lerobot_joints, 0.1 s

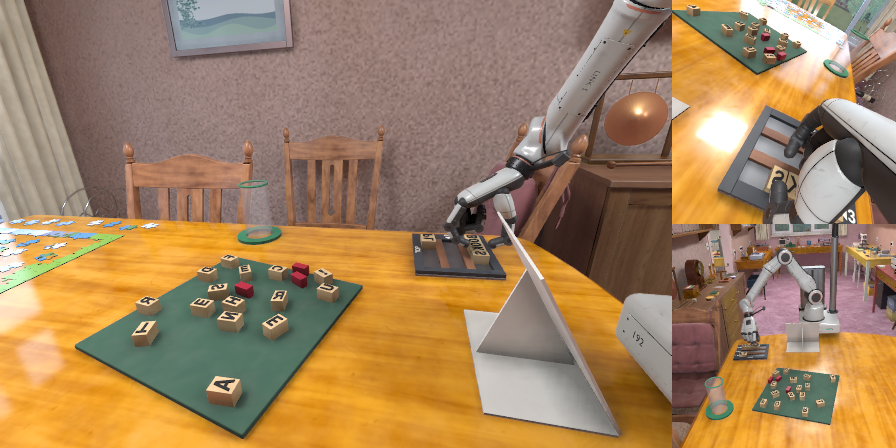R joints 75 29 113 35 61 -126, 319 -399 40, -1 20 -98, 100 1 0, 22, tips 24 36 155, 24 96 157, 9 63 97, -15 58 86, -31 57 77. Torso joints 578. Base. Camera 471 361 376, 23 -91 -35, -97 -23 -4
{"j1.pos": 74.9, "j2.pos": 28.9, "j3.pos": 113.1, "j4.pos": 35.5, "j5.pos": 60.9, "j6.pos": -126.3, "grip.pos": 16, "thumb_x.pos": 24.3, "thumb_y.pos": 35.8, "thumb_z.pos": 155.0, "index_x.pos": 24.3, "index_y.pos": 96.3, "index_z.pos": 156.7, "middle_x.pos": 9.3, "middle_y.pos": 62.6, "middle_z.pos": 96.7, "ring_x.pos": -14.5, "ring_y.pos": 58.1, "ring_z.pos": 85.8, "little_x.pos": -31.2, "little_y.pos": 57.0, "little_z.pos": 77.2, "t1.pos": 578.2, "forward.pos": 0.0, "left.pos": 0.0, "turn_left.pos": 0.0}

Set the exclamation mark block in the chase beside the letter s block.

{"j1.pos": 71.2, "j2.pos": 25.6, "j3.pos": 114.8, "j4.pos": 37.9, "j5.pos": 58.4, "j6.pos": -120.0, "grip.pos": 16, "thumb_x.pos": 24.1, "thumb_y.pos": 36.0, "thumb_z.pos": 155.0, "index_x.pos": 24.2, "index_y.pos": 96.5, "index_z.pos": 156.7, "middle_x.pos": 9.3, "middle_y.pos": 61.6, "middle_z.pos": 104.7, "ring_x.pos": -14.6, "ring_y.pos": 58.1, "ring_z.pos": 90.8, "little_x.pos": -31.1, "little_y.pos": 56.8, "little_z.pos": 80.6, "t1.pos": 578.1, "forward.pos": -0.2, "left.pos": 0.0, "turn_left.pos": 0.0}
